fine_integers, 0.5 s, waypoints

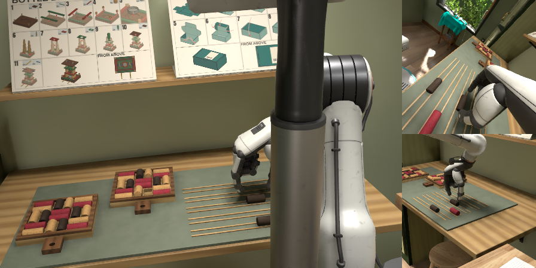R 558 -51 63, 0 0 -100, 13 99 0, 38, tips 21 26 176, 21 108 178, 9 62 105, -14 57 94, -30 55 84. Base. Camera -401 340 629, 90 -23 -36, -27 -96 -6
55787,-5094,6259,-2014,-31335,40,3833,2118,2551,17635,2090,10817,17778,910,6210,10493,-1412,5691,9363,-3030,5548,8429,0,0,0

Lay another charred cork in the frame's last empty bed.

55749,-5070,3739,-2053,-31337,42,2645,2125,3358,17635,2108,10017,17781,910,6214,10507,-1423,5715,9333,-2968,5546,8471,-4,8,2
